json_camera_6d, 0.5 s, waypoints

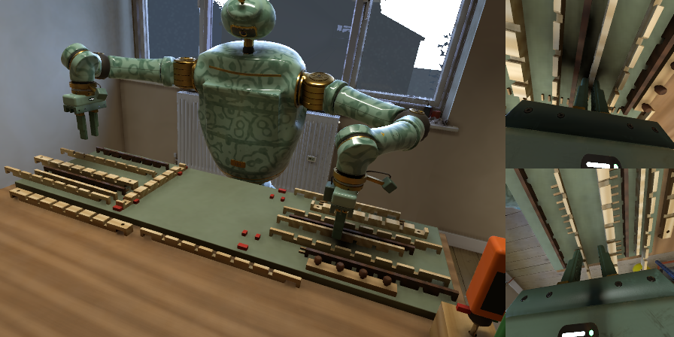R -491 -105 984, -8 92 39, -36 34 -87, 30. L 196 146 757, -8 92 39, -36 34 -87, 7. Base. Camera 1231, 8 -92 -39
{"right": {"position": [-0.491, -0.105, 0.984], "rotation": [0.930, 0.206, -0.303, -0.359, 0.340, -0.869], "gripper": 0.030}, "left": {"position": [0.196, 0.146, 0.757], "rotation": [0.930, 0.210, -0.301, -0.358, 0.341, -0.869], "gripper": 0.007}, "base": [0.000, 0.000, 0.000]}

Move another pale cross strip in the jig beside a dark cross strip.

{"right": {"position": [-0.491, -0.105, 0.984], "rotation": [0.931, 0.206, -0.302, -0.358, 0.341, -0.869], "gripper": 0.030}, "left": {"position": [0.195, 0.151, 0.760], "rotation": [0.930, 0.211, -0.301, -0.358, 0.339, -0.870], "gripper": 0.022}, "base": [0.000, 0.000, 0.000]}
